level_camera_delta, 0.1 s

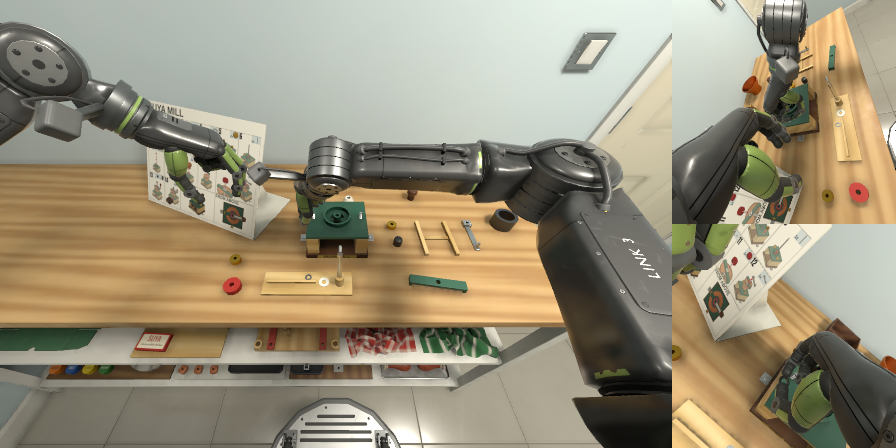R -77 376 388, -16 99 -4, -23 0 97, 2, tips 18 33 106, 18 58 108, 6 43 68, -10 41 60, -21 40 54. L -208 256 327, 1 100 0, -90 0 -43, 44, tips 15 -17 124, 24 -76 125, 7 -77 126, -10 -40 66, -21 -39 59. Base. Head 0 46. Camera 500, 0 72 70, 100 0 0

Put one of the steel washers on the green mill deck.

R519508527500498500498t500502499i501497498m500500501r500500500l500500500 L500500500500500500499t500500500i500500500m500499500r500500500l500500500 B500500500 E500500
